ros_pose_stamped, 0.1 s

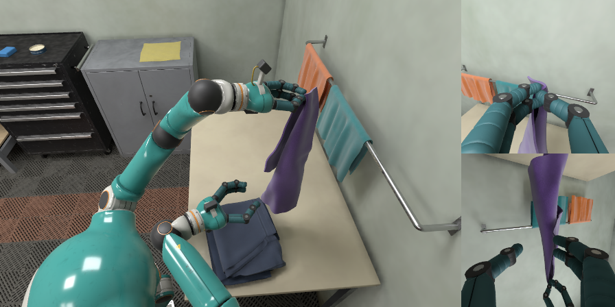R 485 3 1198, 97 23 -10, -23 97 -2, 47, tips 0 -33 145, 12 31 147, -12 31 146. L 638 89 1433, 98 -1 -21, -1 -100 1, 0, tips 0 5 143, 12 -3 146, -12 3 144. Base. Camera 318 -354 1802, 21 64 -74, 95 -32 0
right_pose: {position: {x: 0.4849, y: 0.0028, z: 1.1984}, orientation: {x: -0.090, y: 0.735, z: 0.071, w: 0.668}}
right_gripper: {position: 0.0474}
right_thumb: {thumb_x: 0.0000, thumb_y: -0.0330, thumb_z: 0.1454}
right_index: {index_x: 0.0115, index_y: 0.0315, index_z: 0.1466}
right_middle: {middle_x: -0.0115, middle_y: 0.0315, middle_z: 0.1462}
left_pose: {position: {x: 0.6380, y: 0.0885, z: 1.4326}, orientation: {x: 0.779, y: 0.001, z: 0.628, w: 0.005}}
left_gripper: {position: 0.0000}
left_thumb: {thumb_x: 0.0000, thumb_y: 0.0047, thumb_z: 0.1431}
left_index: {index_x: 0.0115, index_y: -0.0029, index_z: 0.1462}
left_middle: {middle_x: -0.0115, middle_y: 0.0028, middle_z: 0.1437}
base: {forward: 0.0000, left: 0.0000, turn_left: 0.000}

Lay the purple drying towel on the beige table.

right_pose: {position: {x: 0.4977, y: 0.0340, z: 1.2107}, orientation: {x: -0.070, y: 0.725, z: 0.061, w: 0.682}}
right_gripper: {position: 0.0479}
right_thumb: {thumb_x: 0.0000, thumb_y: -0.0333, thumb_z: 0.1454}
right_index: {index_x: 0.0115, index_y: 0.0308, index_z: 0.1459}
right_middle: {middle_x: -0.0115, middle_y: 0.0319, middle_z: 0.1458}
left_pose: {position: {x: 0.6379, y: 0.0885, z: 1.4327}, orientation: {x: 0.778, y: 0.000, z: 0.628, w: 0.006}}
left_thumb: {thumb_x: 0.0000, thumb_y: -0.0130, thumb_z: 0.1326}
left_index: {index_x: 0.0115, index_y: 0.0131, index_z: 0.1374}
left_middle: {middle_x: -0.0115, middle_y: 0.0142, middle_z: 0.1373}
base: {forward: -0.0002, left: 0.0002, turn_left: 0.000}
